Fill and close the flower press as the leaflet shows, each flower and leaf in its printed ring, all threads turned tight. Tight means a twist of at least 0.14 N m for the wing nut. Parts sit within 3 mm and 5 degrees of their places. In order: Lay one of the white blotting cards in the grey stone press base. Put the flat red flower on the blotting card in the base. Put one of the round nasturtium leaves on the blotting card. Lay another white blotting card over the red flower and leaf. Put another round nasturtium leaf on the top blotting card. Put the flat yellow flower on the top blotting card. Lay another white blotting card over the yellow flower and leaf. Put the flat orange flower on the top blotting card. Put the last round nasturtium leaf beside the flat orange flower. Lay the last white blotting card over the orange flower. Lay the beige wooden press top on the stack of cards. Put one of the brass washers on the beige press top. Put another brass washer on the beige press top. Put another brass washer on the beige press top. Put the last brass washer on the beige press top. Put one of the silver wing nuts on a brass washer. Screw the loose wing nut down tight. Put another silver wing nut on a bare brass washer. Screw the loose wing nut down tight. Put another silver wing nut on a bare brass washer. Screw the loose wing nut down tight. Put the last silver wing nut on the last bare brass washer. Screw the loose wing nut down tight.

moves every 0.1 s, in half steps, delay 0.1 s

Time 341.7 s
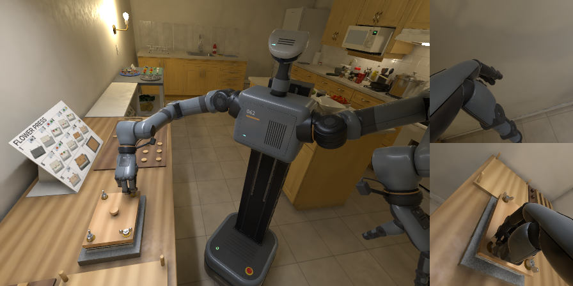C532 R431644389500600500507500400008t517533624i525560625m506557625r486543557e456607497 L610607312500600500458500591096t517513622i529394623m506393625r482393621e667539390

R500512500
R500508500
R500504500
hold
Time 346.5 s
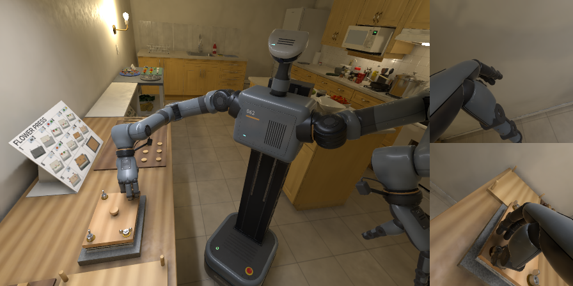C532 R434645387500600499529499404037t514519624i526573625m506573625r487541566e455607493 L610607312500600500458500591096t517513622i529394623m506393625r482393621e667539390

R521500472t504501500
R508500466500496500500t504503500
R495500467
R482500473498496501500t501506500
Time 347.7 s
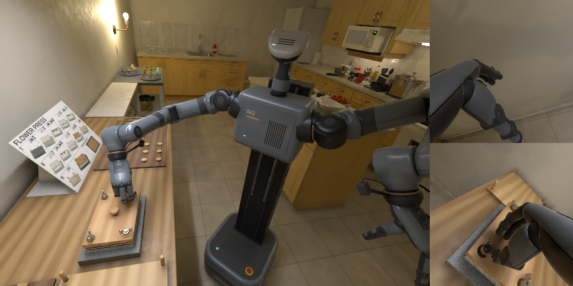C532 R429645384500600500536500407030t515526623i526573625m506573625r487541566e452607486 L610607312500600500458500591096t517513622i529394623m506393625r482393621e668539390

R528500521t501494501
R535500505500496500500t502496501
R536500492500496500500
R529502481499496498500t503499500
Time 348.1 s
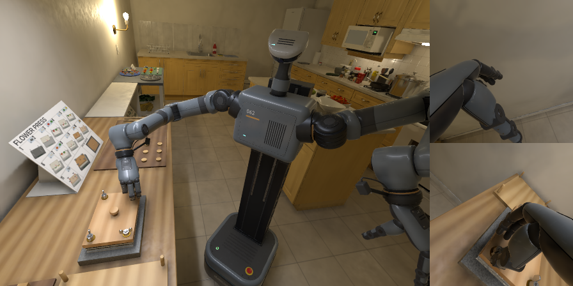C532 R435645387499600500539500408038t514518624i526573625m506573625r487541566e454607491 L610607312500600500458500591096t517513622i529394623m506393625r482393621e667539390

R521500472499496498500t504501500
R508500466500496500500t503503500
R494500466t503505500
R482500473500498500500t501507499
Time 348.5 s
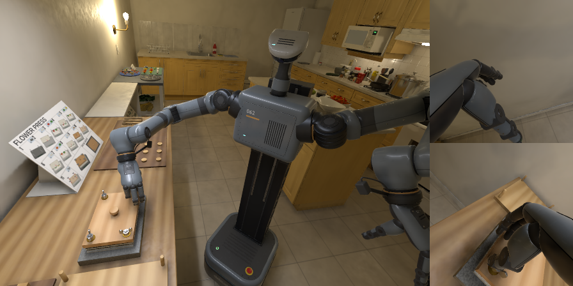C532 R438645382500600500541500409040t518515624i526573625m506573625r487541566e453608487 L610607312500600500458500591096t517513622i529394623m506393625r482393621e667539390

R470500480500496500500t499507499
R465500493t496506499
R464500507498496501500t495504499
R467502520498496501500t495501500
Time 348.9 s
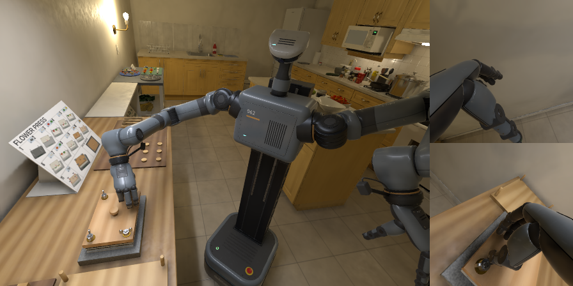C532 R433645379500600500543500410032t520524623i526573625m506573625r487541566e452609481 L610607312500600500458500591096t517513622i529394623m506393625r482393621e668539390

R477502529500496500500t495498500
R493502535500496500500t497496501
R505500537500496500500t498494501
R518500532500496500500t500493501
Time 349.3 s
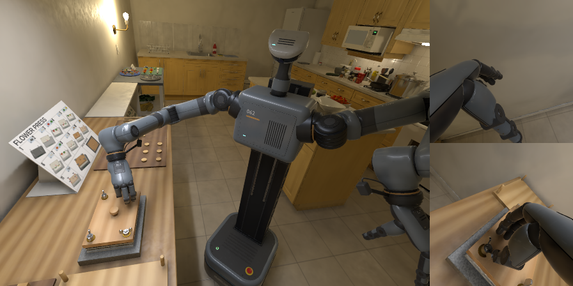C532 R430645384500600499546499411030t515526623i526573625m506573625r487541566e452608484 L610607312500600500458500591096t517513622i529394623m506393625r482393621e668539390

R530500520500496500500
R535500505500496500500t502496500
R533500495t503498500
R523500493500498500500
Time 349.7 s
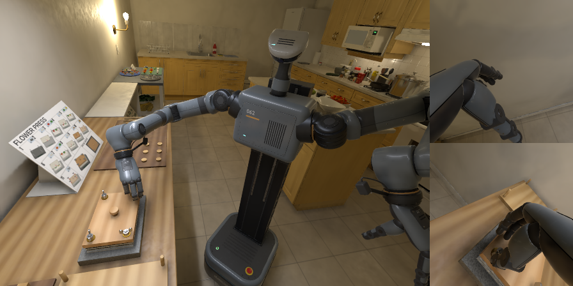C532 R436646388500600499548499412038t514518623i526573625m506573625r487541566e453607489 L610607312500600500458500591096t517513622i529394623m506393625r482393621e667539390

R507502495t503502500
R487504505t503503500
R473506513t503504500
R469508513t501503500
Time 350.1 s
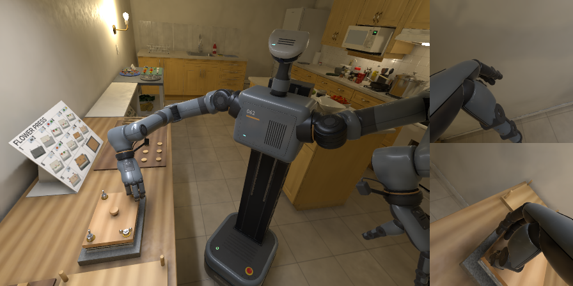C532 R436646388500600499549499413037t517519624i526573625m506573625r487541566e454608489 L610607312500600500458500591096t517513622i529394623m506393625r482393621e667539390

R473508507t499501500
hold
Rt499500500
R500500500
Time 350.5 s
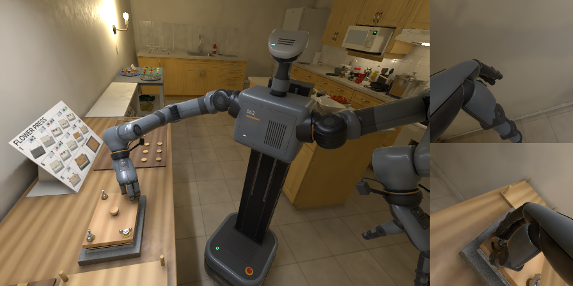C532 R431648389500600499549499413035t517521624i526573625m506573625r487541566e453608489 L610607312500600500458500591096t517513622i529394623m506393625r482393621e667539390

hold
Rt500503500i500495499m500497500
Rt500505500i499493499m500495500
Rm500495500
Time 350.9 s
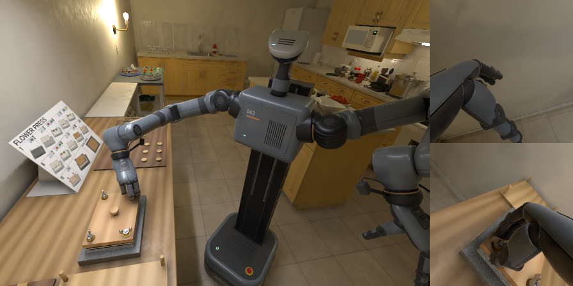C532 R431648389500600499549499413031t517522624i526570625m506571625r487541566e453608489 L610607312500600500458500591096t517513622i529394623m506393625r482393621e667539390

Rt500504500i500496500m500495500
Rt500504500i500497500m500495500
Rt500504500i500496500m500495500
Rt500504500i500496500m500495500
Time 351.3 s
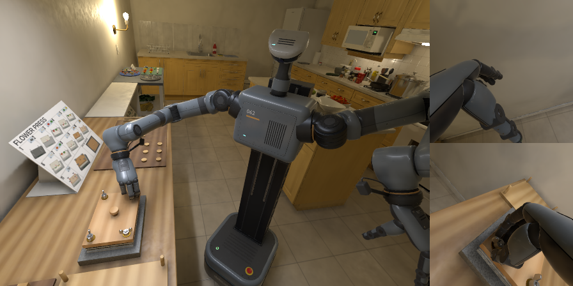C532 R431648389500600499549499413020t517527624i525564624m506564625r487541566e453608489 L610607312500600500458500591096t517513622i529394623m506393625r482393621e667539390

Rt500504500i500496500m500495500
Rt500505500i500496500m500495500
Rt500505500i500501500m500495500
Rt500505500m500500499
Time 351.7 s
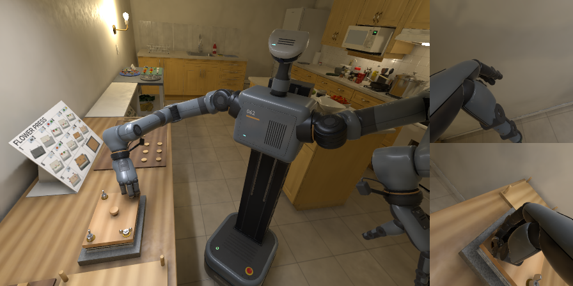C532 R431648389500600499549499413011t517532624i525560625m506559625r487541566e453608489 L610607312500600500458500591096t517513622i529394623m506393625r482393621e667539390

Rt500506498i500496499m500496498
Rt502518493i499489497m500490495r500500498
Rt503528487i499484494m500484492r500500497
R500498500500506500500r500500497
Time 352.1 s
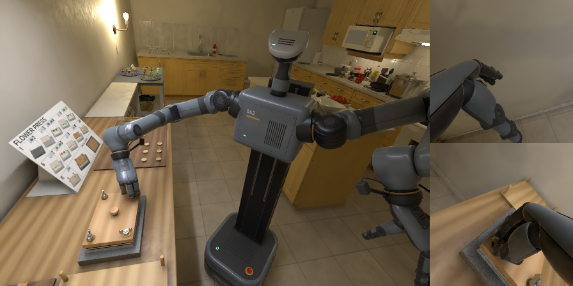C532 R431648389500600499549499413007t517535623i525559624m506559625r487541565e453608489 L610607312500600500458500591096t517513622i529394623m506393625r482393621e667539390

R500498500500534500500t502520492i499489496m500488494r500500497
R500498500500564500500r500500497
R500498500500578500500r500500497
R500498500500578500500t503522491m500487494r500500497
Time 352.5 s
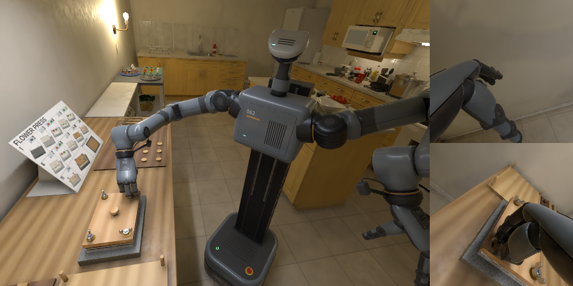C532 R432648389500600500520500402007t516535623i525558624m506559624r487541561e455607494 L610607312500600500458500591096t517513622i529394623m506393625r482393621e667539390

R500498500500566500500t504525489i499488496m500485493
R498500501500554500500t506528487i499487495m500483491r500501498
R498500501500548500500t507530486m500481490r500501498
R497500503500544500500t508530486
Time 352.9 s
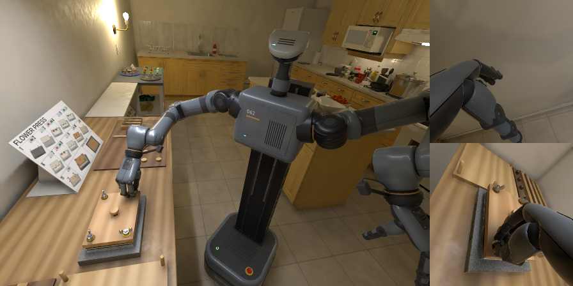C532 R432648388500600499474499403006t514535623i524556624m506560625r487541558e458609499 L610607312500600500458500591096t517513622i529394623m506393625r482393621e668539390

R497500503500534500500t509530486r500501499
R497500503500524500500
R499500503500500500500
R499500503
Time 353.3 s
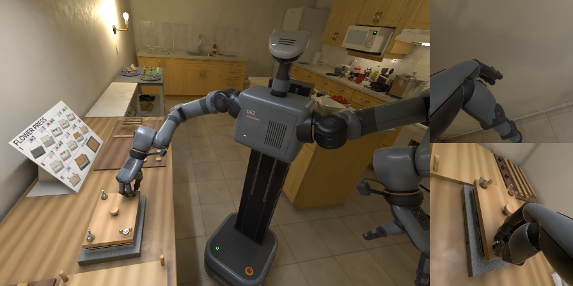C532 R432648388500600498455499411006t513535623i524555623m506561625r486542557e460612499 L610607312500600500458500591096t517513622i529394623m506393625r482393621e668539390

hold
Rt511530486
hold
Rt510529487i499490496
Rt504515495i500495498m500490496
Rt499500500i500500499m500499500
Rt499499500i500501500m500501500
R499500503t500499500i500501500m500501500
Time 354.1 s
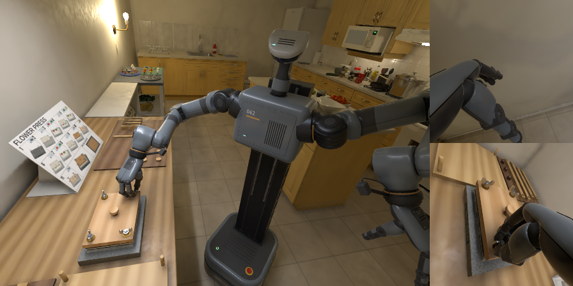C532 R432647388500600498459498409008t514534623i524557624m506561625r486542557e460612499 L610607312500600500458500591096t517513622i529394623m506393625r482393621e667539390

Rt500499499i500502500m500502499
Rt500497499i500503500m500503499
Rt501491500i501510500m500508499r500499504
R500500500t502487501i502517500m500514499r500498506
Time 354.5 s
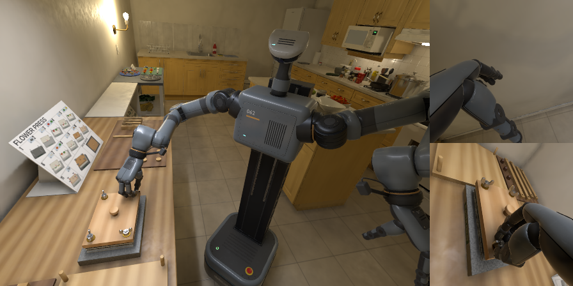C532 R432647389500600499458499409014t513532622i525560624m506564625r486542557e460612499 L610607312500600500458500591096t517513622i529394623m506393625r482393621e667539390

Rt503489501m500510500r500498507
Ri501507501m500504500r500499505
Ri500501501r500500504
Rm500499500
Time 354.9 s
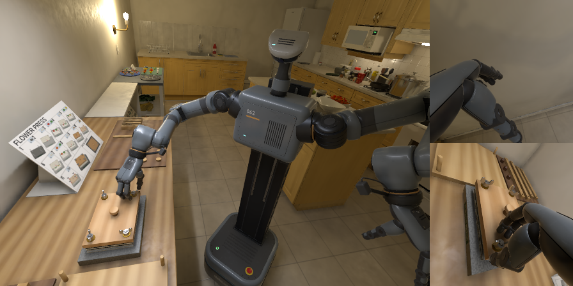C532 R432647389500600499458499409040t516519623i526576624m506576625r487540564e460612499 L610607312500600500458500591096t517513622i529394623m506393625r482393621e667539390

hold
hold
R500482500
R498458501
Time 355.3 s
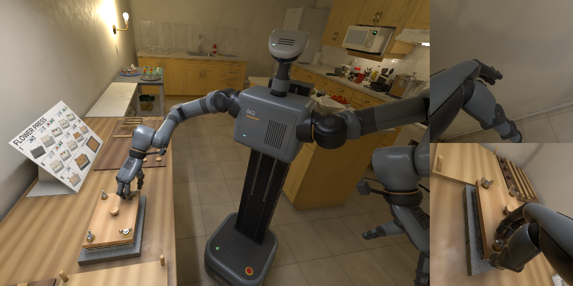C532 R432647389500600499458499409041t517518624i526575625m506575624r487540567e460612499 L610607312500600500458500591096t517513622i529394623m506393625r482393621e667539390

R489440511
R480430524
R461434542
R445444560
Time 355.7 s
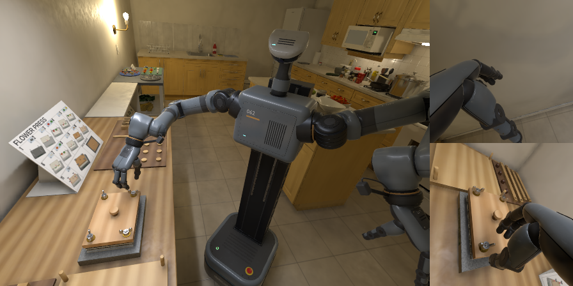C532 R429634392500600498458499409041t517518624i526575625m506575624r487540567e458607501 L610607312500600500458500591096t517513622i529394623m506393625r482393621e667539390

R434450571
R433452572502500499500
R433454572
R433454572503500501500
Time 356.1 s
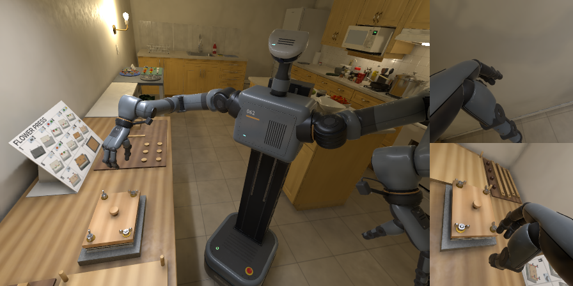C532 R415623407500600499459499409041t517518624i526575625m506575624r487540567e460601508 L610607312500600500458500591096t517513622i529394623m506393625r482393621e667539390

R441460562
R453468548
R472480531
R488490514
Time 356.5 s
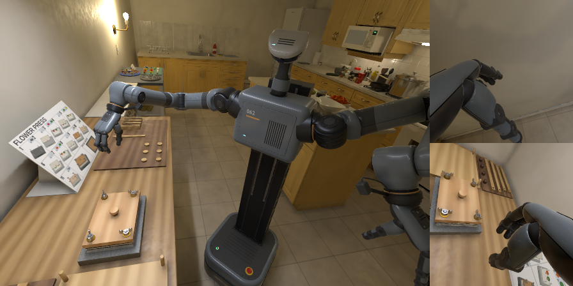C532 R404615419500600499459499409041t517518624i526575625m506575624r487540567e461599510 L610607312500600500458500591096t517513622i529394623m506393625r482393621e667539390

hold
hold
hold
hold
